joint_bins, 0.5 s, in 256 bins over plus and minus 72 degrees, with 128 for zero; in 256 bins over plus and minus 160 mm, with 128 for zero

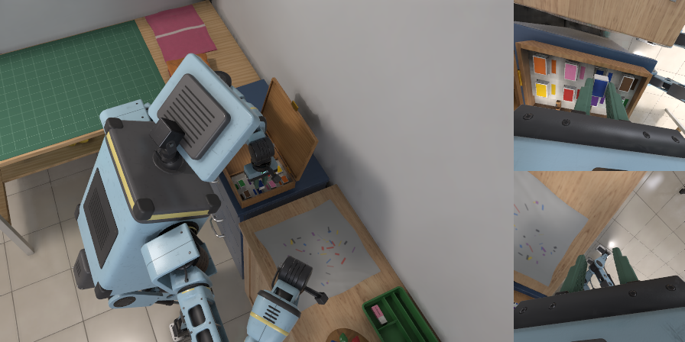R joints 133 100 -85 134 -79 104 -105, 303 -438 176, 1 0 -100, -64 -77 0, 42. L joints 119 18 -92 108 88 -88 1, 424 16 78, 0 0 -100, -100 -1 0, 21. Torso joints 373. Base. Camera 31 -759 1445, 25 50 -83, 91 -42 1

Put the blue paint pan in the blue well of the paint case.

128 128 128 128 128 128 128 98 124 128 125 128 123 131 127 0 128 128 128 128
